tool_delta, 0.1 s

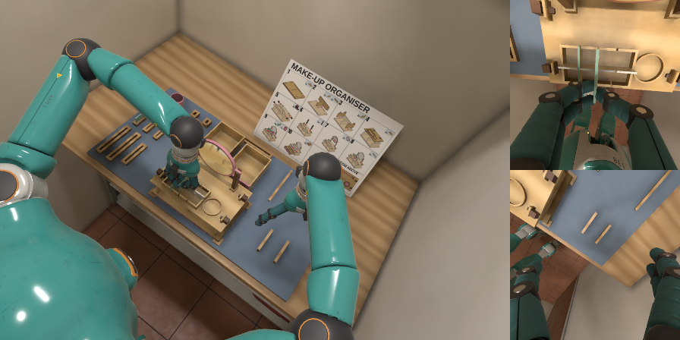R 229 775 350, 1 100 -2, 99 0 12, 126, tips 0 -81 142, 12 80 143, -12 79 144. L -53 850 474, -5 100 2, 83 6 -55, 0, tips 0 7 144, 12 -6 146, -12 -6 146. Base. Camera 1020, 15 84 53, 98 -17 0

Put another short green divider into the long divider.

R500500500t500500500m500501500 L500500506500500501500t500472482i500522488m500523487 B500500500
